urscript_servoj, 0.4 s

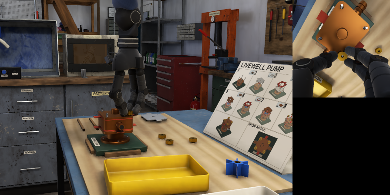R joints 114 24 -109 126 -70 13 166, 579 -24 136, 0 0 -100, 91 41 0, 15, tips 0 -20 177, 15 17 178, -15 18 179. Torso joints 655. Base. Camera 152 -927 331, 47 87 -16, 88 -47 1
servoj([1.9979, 0.4170, -1.9041, 2.1933, -1.2248, 0.2241, 2.8974])
rq_move(230)
set_thumb([0.000, -0.020, 0.177])
set_index([0.015, 0.017, 0.178])
set_middle([-0.015, 0.018, 0.179])
set_torso([0.655])
set_base([0.000, 0.000, 0.0000])

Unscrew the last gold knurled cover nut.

servoj([2.0080, 0.4145, -1.9199, 2.1956, -1.2098, 0.2226, 2.4595])
rq_move(255)
set_thumb([0.000, -0.012, 0.174])
set_index([0.015, 0.014, 0.176])
set_middle([-0.015, 0.012, 0.176])
set_base([0.000, 0.000, 0.0003])
